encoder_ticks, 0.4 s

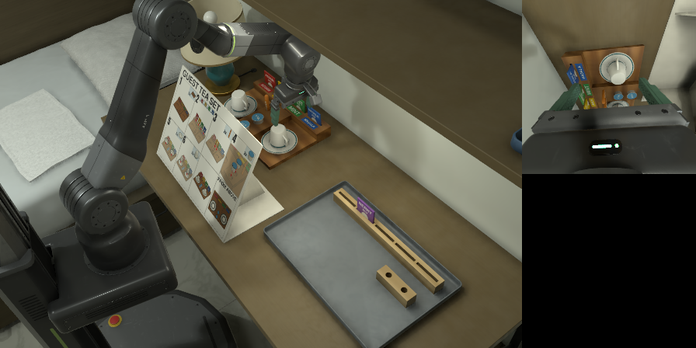R joints -17 47 67 16 65 -91, 624 166 155, -5 24 -97, -98 -21 0, 110. Torso joints 451. Base. Camera 187 -904 1126, 20 66 -72, 92 -38 -10
1853,2582,2813,2226,2790,1010,110,451,0,0,2048

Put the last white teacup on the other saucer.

done
